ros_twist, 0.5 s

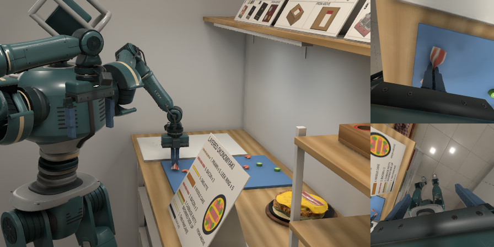R 323 -140 398, 0 0 -100, 0 -100 0, 110. L -13 582 35, -1 0 -100, 67 75 0, 3. Base. Camera 1221 -893 711, -60 76 -25, 78 62 0

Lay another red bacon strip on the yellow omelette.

right_twist: {linear: {x: 0.000, y: 0.000, z: 0.000}, angular: {x: 0.00, y: 0.00, z: 0.00}}
right_gripper: {position: 0.110}
left_twist: {linear: {x: 0.073, y: 0.006, z: 0.124}, angular: {x: 0.00, y: 0.00, z: 0.00}}
left_gripper: {position: 0.000}
cmd_vel: {linear: {x: 0.000, y: 0.000}, angular: {z: 0.000}}
